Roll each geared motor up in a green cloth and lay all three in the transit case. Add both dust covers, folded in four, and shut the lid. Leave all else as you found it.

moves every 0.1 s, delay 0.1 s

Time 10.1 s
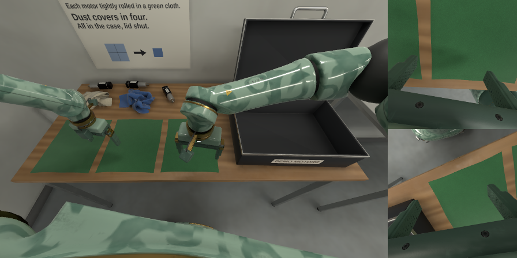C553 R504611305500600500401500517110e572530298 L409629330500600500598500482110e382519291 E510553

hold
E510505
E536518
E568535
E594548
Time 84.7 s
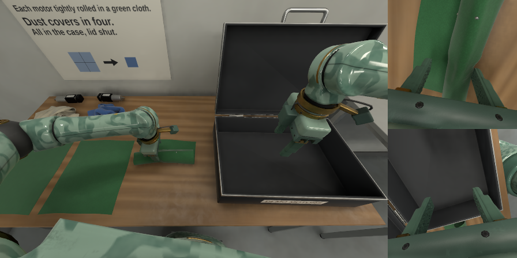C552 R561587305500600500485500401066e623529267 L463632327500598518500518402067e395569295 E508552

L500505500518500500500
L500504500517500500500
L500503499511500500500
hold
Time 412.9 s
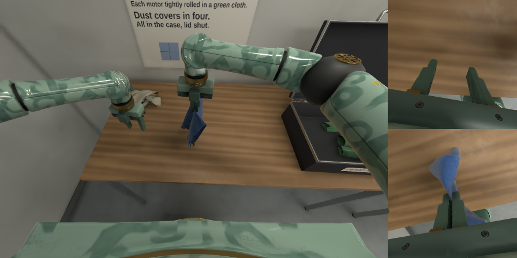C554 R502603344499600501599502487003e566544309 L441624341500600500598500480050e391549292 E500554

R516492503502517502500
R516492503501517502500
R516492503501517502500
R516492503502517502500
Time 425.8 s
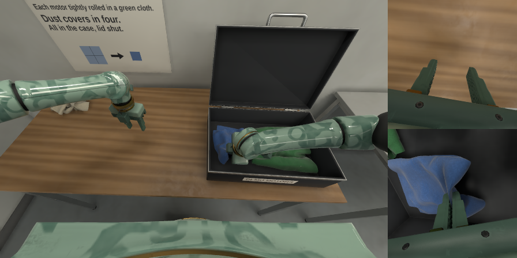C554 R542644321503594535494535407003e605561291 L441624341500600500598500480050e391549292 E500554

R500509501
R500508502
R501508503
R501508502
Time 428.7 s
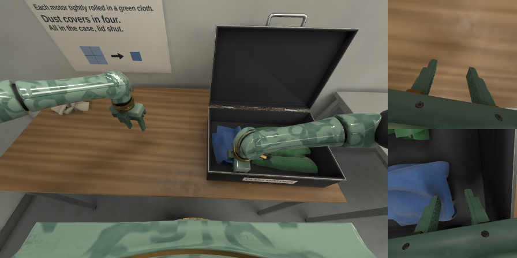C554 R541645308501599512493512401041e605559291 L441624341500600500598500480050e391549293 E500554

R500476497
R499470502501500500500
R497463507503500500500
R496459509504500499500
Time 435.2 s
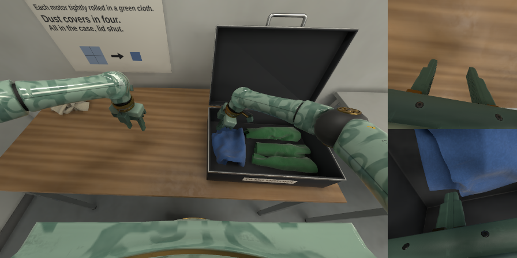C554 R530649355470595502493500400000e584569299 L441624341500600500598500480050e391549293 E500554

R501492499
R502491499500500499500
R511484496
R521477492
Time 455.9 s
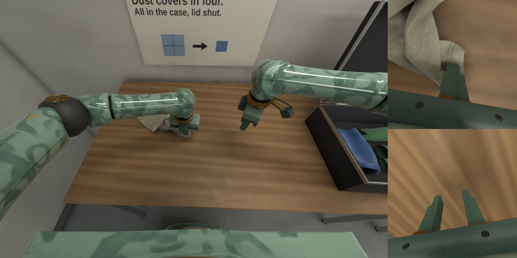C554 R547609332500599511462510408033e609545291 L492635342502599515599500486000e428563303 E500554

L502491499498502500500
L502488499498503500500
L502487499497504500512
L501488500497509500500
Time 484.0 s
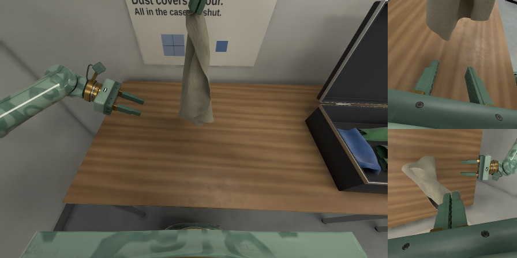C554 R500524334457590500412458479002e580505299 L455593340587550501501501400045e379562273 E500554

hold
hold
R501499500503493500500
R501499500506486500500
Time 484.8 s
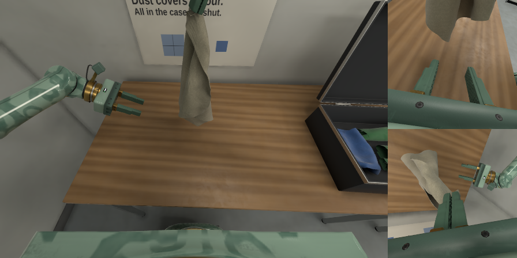C554 R501524334458591499421462453002e579508300 L455593340587549501501500400045e379562272 E500554

R501500500508483499500
R502500500508483499500
R502499500507484499500
R502499500508484499500
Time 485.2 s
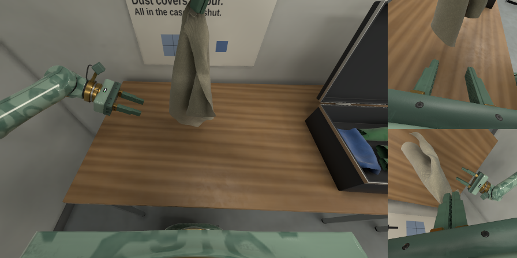C554 R502524335459591499435470430002e577510301 L455593340587549501501500400045e379562272 E500554

R501499500508483500500
R501500500508483500500
R502500500507483499500
R501499500508483499500
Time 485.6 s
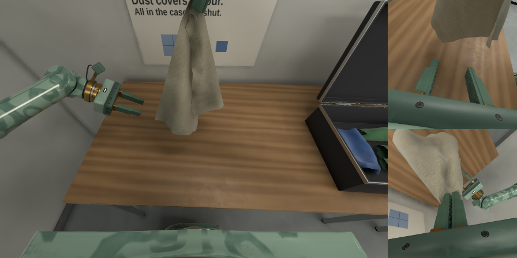C554 R502524335460591499455479413002e576512302 L455593340587549501501500400045e379562272 E500554

R501499500508484499500
R501500500508484499500
R502499500507483499500
R502499500507483499500
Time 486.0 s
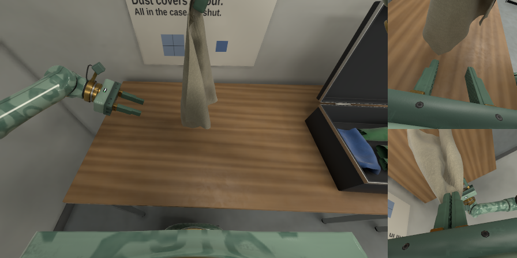C554 R503524335461592499477490403002e575513303 L455593340587549501501500400045e379562272 E500554

R502499499507483499500
R501500500507483499500
R501500500507483500500
R502500500507483500500
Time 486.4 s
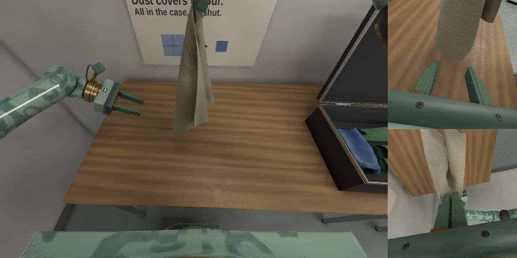C554 R503524336462593499503500400002e574515304 L455593340587549501501500400045e379562272 E500554

R502499500507483499500
R502499500507483499500
R501499500507483499500
R501500500507483499500
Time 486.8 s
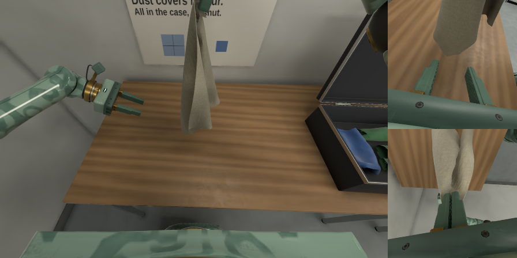C554 R504524336463593499528510405002e572516305 L455593340587549501501500400045e379562272 E500554

R501500500506483499500e500498499
R502499500507483499500
R502499500507483499500e501498499
R502500500507483500500
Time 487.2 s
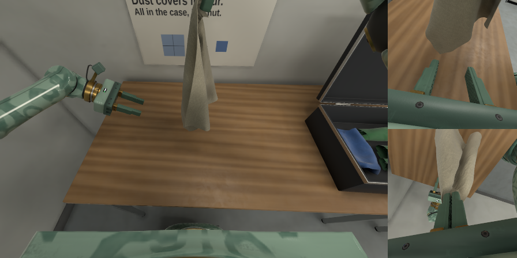C554 R505524336465594499551518416002e572516305 L455593340587549501501500400045e379562273 E500554

R502499500507483500500e503499499
R502499500506484499500
R501499499504490499500e501495499
hold
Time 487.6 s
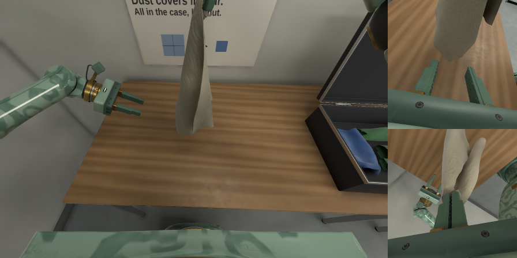C554 R505524336466594499570524433002e572516304 L455593340587549501501500400045e379562273 E500554

R500499500
hold
hold
hold
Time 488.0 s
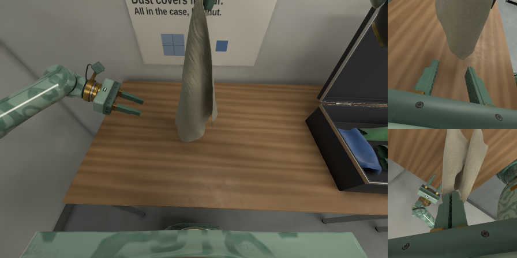C554 R505523336466594499570525433002e572514304 L455592340587549501501500400045e378562272 E500554

hold
hold
hold
hold
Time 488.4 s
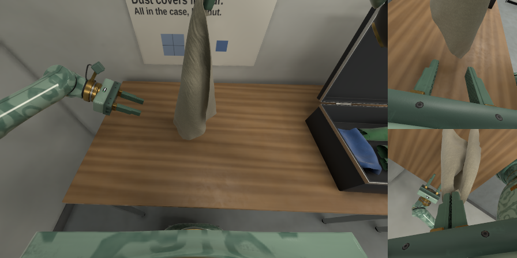C554 R505523336466594499570525433002e572514304 L455592340587549501501500400045e379562272 E500554

hold
hold
hold
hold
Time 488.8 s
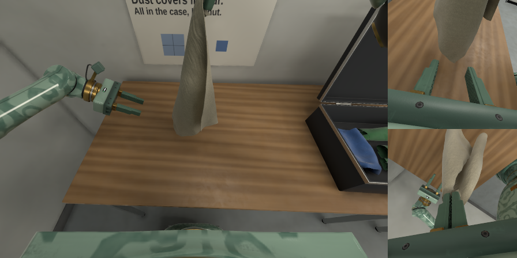C554 R505524336466594499570525433002e572514304 L455592340587549501501500400045e379562272 E500554

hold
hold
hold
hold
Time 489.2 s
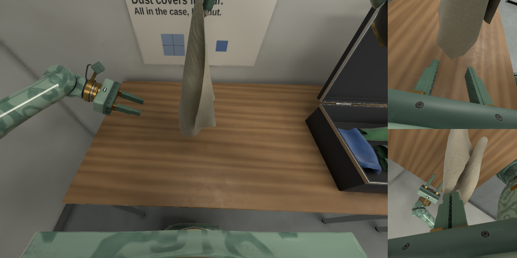C554 R505523336466594499570525433002e572514304 L455592340587549501501500400045e379562272 E500554

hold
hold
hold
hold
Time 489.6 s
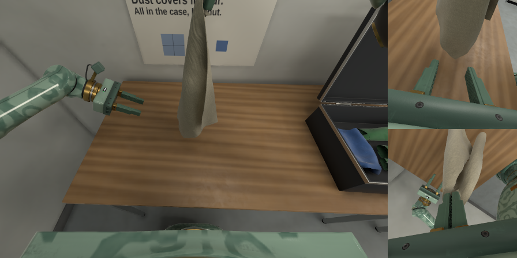C554 R505523336466594499570525433002e572514304 L455592340587549501501500400045e379562272 E500554

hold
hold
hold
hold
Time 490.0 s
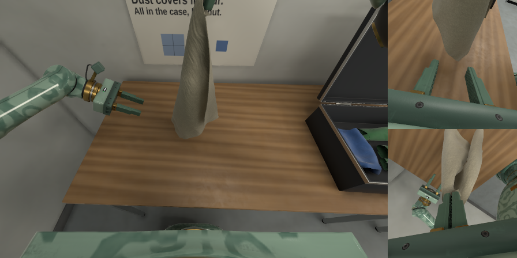C554 R505523336466594499570525433002e572514304 L455592340587549501501500400045e379562272 E500554

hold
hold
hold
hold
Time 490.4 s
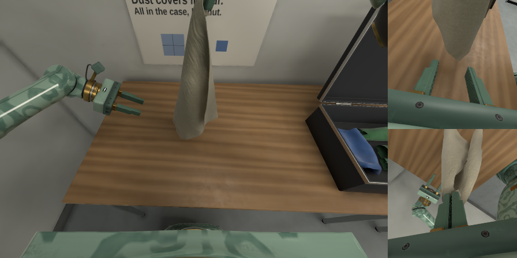C554 R505523336466594499570525433002e572514304 L455592340587549501501500400045e379562272 E500554

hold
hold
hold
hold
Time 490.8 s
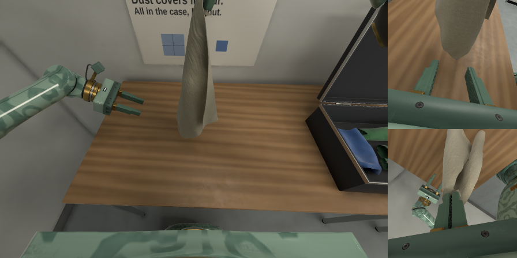C554 R505523336466594499570525433002e572514304 L455592340587549501501500400045e379562272 E500554

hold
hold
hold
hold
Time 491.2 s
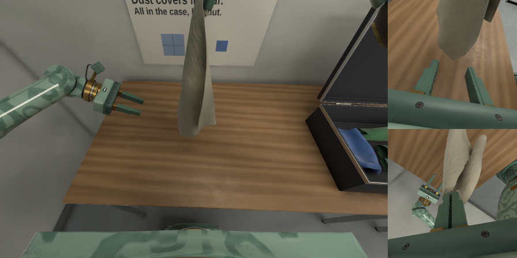C554 R505523336466594499570525433002e572514304 L455592340587549501501500400045e379562272 E500554

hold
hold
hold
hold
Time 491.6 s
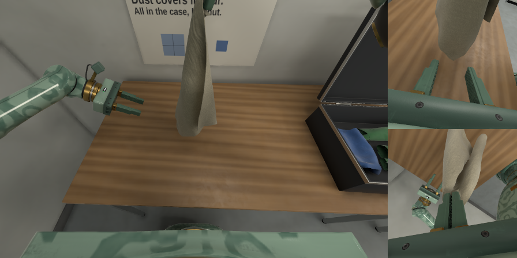C554 R505523336466594499570525433002e572514304 L455592340587549501501500400045e379562272 E500554

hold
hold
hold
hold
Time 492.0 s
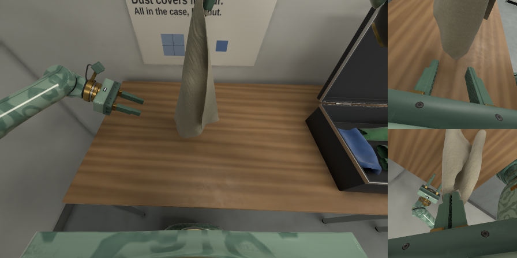C554 R505523336466594499570525433002e572514304 L455592340587549501501500400045e379562272 E500554

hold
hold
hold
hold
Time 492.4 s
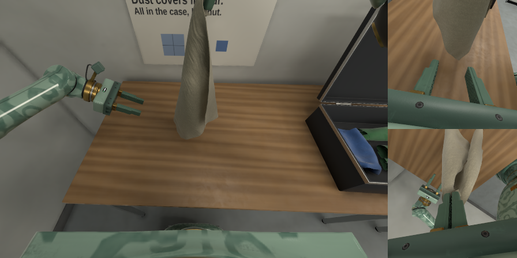C554 R505523336466594499570525433002e572514304 L455592340587549501501500400045e379562272 E500554

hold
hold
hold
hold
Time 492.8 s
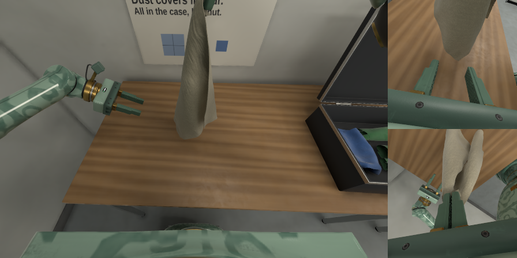C554 R505523336466594499570525433002e572514304 L455592340587549501501500400045e379562272 E500554

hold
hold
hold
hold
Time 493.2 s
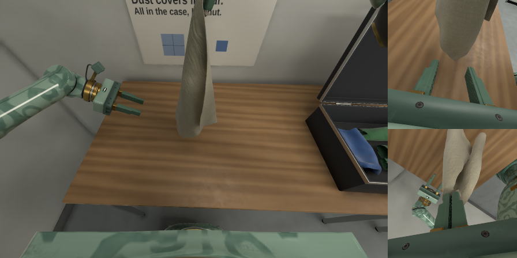C554 R505523336466594499570525433002e572514304 L455592340587549501501500400045e379562272 E500554

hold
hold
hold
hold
L501499499
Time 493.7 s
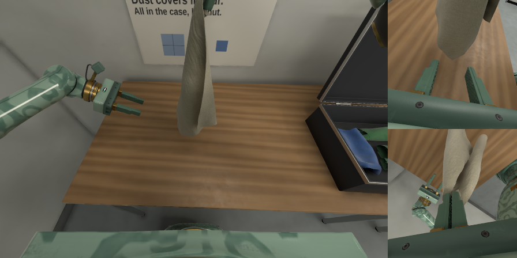C554 R505523336466594499570525433002e572514304 L455592340587549501501500400045e379562272 E500554

R500500500500501500500 L502499499
R501499500500503500500 L503499498
R501499500500505500500 L503499498e500496501
R502499500500507500500 L502499498
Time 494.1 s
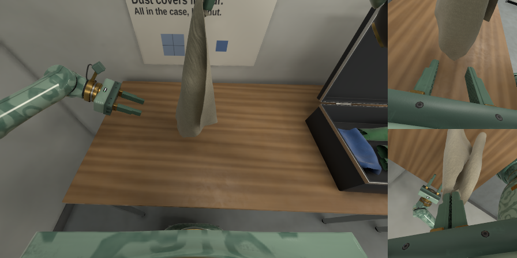C554 R505524337466594500569525432002e572514304 L456592339587549501501500400045e379562272 E500554

R502500500500508500500 L502498498500501500503
R502500500500510500500 L503499498
R502499501500511500500 L503499499
R502498501500512500500 L503499498
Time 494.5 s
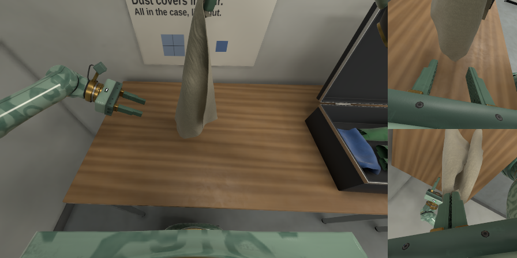C554 R506524337467594504560525424002e574514304 L457592339587549500500500400048e379561273 E500554

R503498501500514500500 L502498498
R503498501501515501500 L502498498
R503499501501516501500 L502499499
R503499501500517500500 L502499499
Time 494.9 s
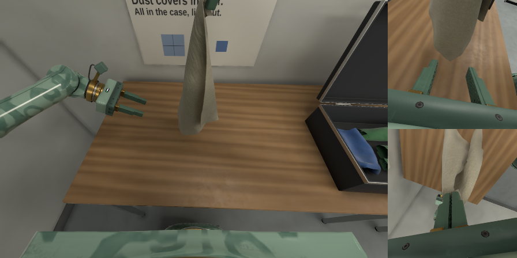C554 R507524338468594511544525414002e577513303 L458592338587549500500500400048e379561273 E500554

R504499502499517500500 L502499498500500501503
R504499502500517500500 L503498498
R504499501500517500500 L503498498
R504498501500517500500 L503499498
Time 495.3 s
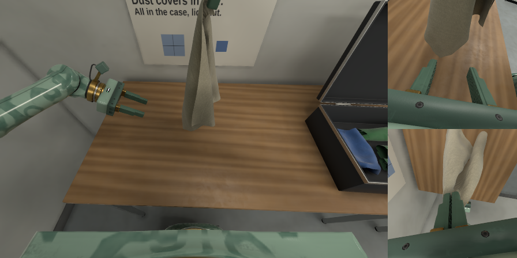C554 R508524339472594519520525405002e579510301 L459592338587550501500500400051e379561273 E500554

R504498501500517500500e500494498 L502499498
R504499501500517500500e501493497 L502499498
R504499501500516500500e501491496 L502499499
R504498501500515500500 L502499499
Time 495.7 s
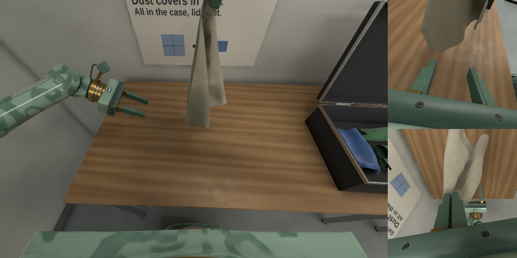C554 R510523340477594525496525403002e580507300 L460591337587550500500500400051e379561273 E500554

R503499500500514500500 L503498498
R503499500500513500500 L503498498
R503499500500512500500 L502499498500500500503
R503499500500510500500 L502499498
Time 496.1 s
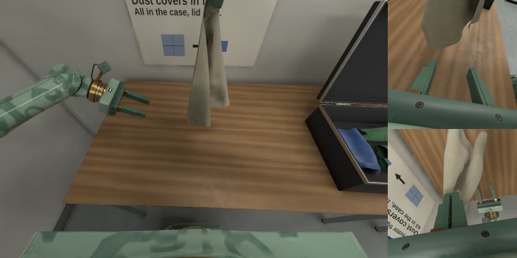C554 R512523340483594530476525406002e580503298 L461591337587550500501500400051e379561273 E500554

R502499500500509500500 L502499498
R502499500500508500500 L503498499
R501499500500506500500 L503498499
R501499500500504500500 L503499498
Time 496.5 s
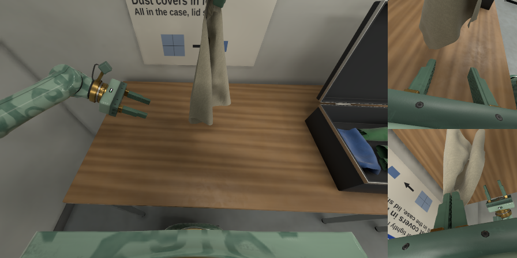C554 R513523340488594532463525411002e580500296 L462591337587550500500500400054e379561273 E500554

L502499498
R500499499500501501500
hold
hold
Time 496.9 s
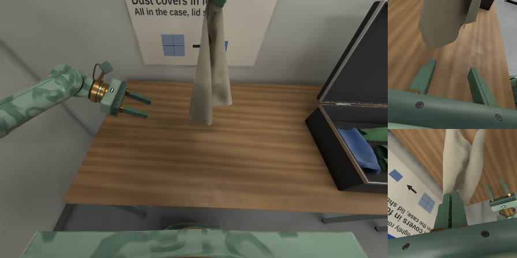C554 R513523341489594532459525412002e580500296 L463590336587550500501500400054e379561273 E500554

hold
hold
hold
hold
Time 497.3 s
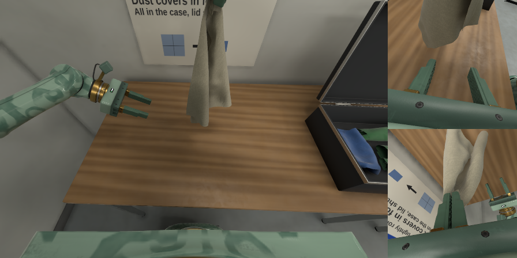C554 R513523341488594532459525412002e580500296 L463590336587550500501500400054e379561273 E500554

hold
hold
hold
hold
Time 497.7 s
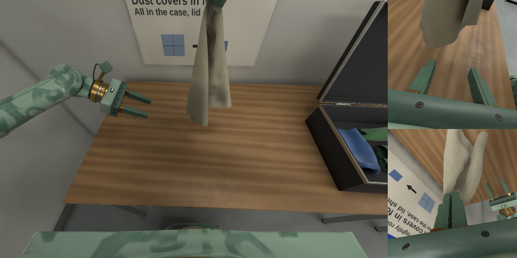C554 R513523341488594532459525412002e580500296 L463590336587550500501500400054e379561273 E500554

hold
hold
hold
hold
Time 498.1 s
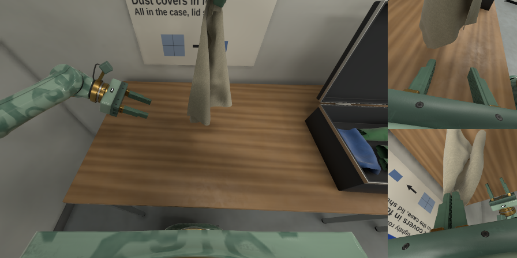C554 R513523341488594532459525412002e580500296 L463590336587550500501500400054e379561273 E500554

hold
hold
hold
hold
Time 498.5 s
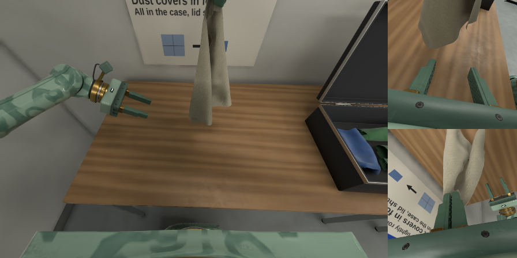C554 R513523341488594532459525412002e580500296 L463590336587550500501500400054e379561273 E500554

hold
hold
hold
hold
